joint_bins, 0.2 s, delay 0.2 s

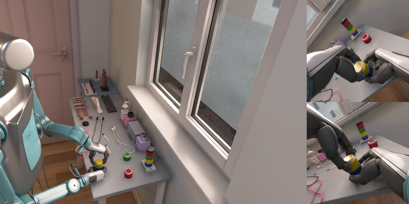R joints 5 2 -40 73 -47 1 124, 404 99 13, 16 91 -37, 99 -17 0, 24, tips 16 20 124, 16 73 125, 6 45 63. L joints 9 12 -40 112 -17 -83 50, 404 102 53, 0 0 -100, -99 -15 0, 37, tips 15 -20 124, 24 -72 126, 6 -72 125. Torso joints 351. Base. Camera 376 -864 980, 25 84 -49, 97 -23 11

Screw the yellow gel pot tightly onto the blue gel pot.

128 128 128 128 128 128 128 22 128 128 128 128 128 128 128 128 128 134 147 126 132 161 149 99 59 128 129 128 128 128 128 129 127 128 128 128 128 128
